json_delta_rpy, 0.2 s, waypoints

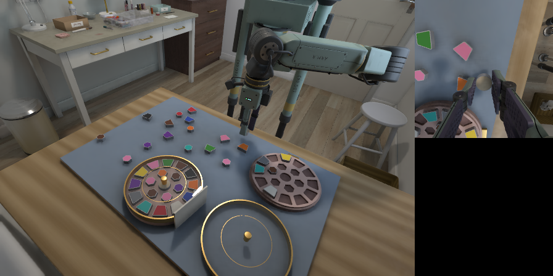R 529 56 846, 0 -1 -100, -100 0 0, 27. Base. Camera 1068 176 1257, -68 -32 -66, -47 88 7

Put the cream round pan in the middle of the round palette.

{"arm": {"position": {"x": 52.9, "y": 86.1, "z": 11.5}, "rotation": {"roll": 0.2, "pitch": 0.0, "yaw": 0.5}, "grip": 0.18}, "base": {"forward": 0.4, "left": -0.8, "turn_left": 0.0}}
